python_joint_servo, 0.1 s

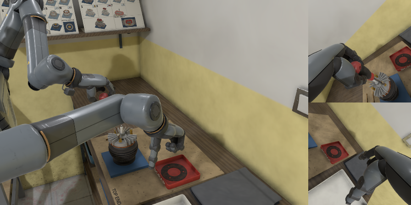R joints 108 114 -107 129 94 -46 16, 517 -340 283, 0 1 -100, 94 35 0, 71, tips 17 -13 122, 29 105 124, 6 43 74, -13 40 66. L joints 143 41 -102 135 82 -83 125, 430 -49 353, 28 17 -94, -95 -11 -30, 25, tips 16 -26 123, 25 -68 125, 6 -66 123, -14 -43 56. Torso joints 720. Base. Camera 223 -862 738, 40 81 -43, 89 -45 -2
right.servo_j([1.886, 1.982, -1.875, 2.246, 1.643, -0.808, 0.277])
right.gripper.move(0.071)
right.move_thumb(0.017, -0.013, 0.122)
right.move_index(0.029, 0.105, 0.124)
right.move_middle(0.006, 0.043, 0.074)
right.move_ring(-0.013, 0.040, 0.066)
left.servo_j([2.494, 0.715, -1.781, 2.357, 1.436, -1.447, 2.182])
left.gripper.move(0.025)
left.move_thumb(0.016, -0.026, 0.123)
left.move_index(0.025, -0.068, 0.125)
left.move_middle(0.006, -0.066, 0.123)
left.move_ring(-0.014, -0.043, 0.056)
torso.move(0.720)
base.move(0.000, 0.000, 0.000)

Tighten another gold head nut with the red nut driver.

right.servo_j([1.886, 1.981, -1.875, 2.245, 1.644, -0.808, 0.277])
right.move_middle(0.006, 0.043, 0.075)
left.servo_j([2.496, 0.704, -1.781, 2.352, 1.434, -1.452, 2.185])
left.gripper.move(0.010)
left.move_thumb(0.018, -0.041, 0.119)
left.move_index(0.024, -0.058, 0.122)
left.move_middle(0.006, -0.061, 0.122)
left.move_ring(-0.013, -0.043, 0.056)
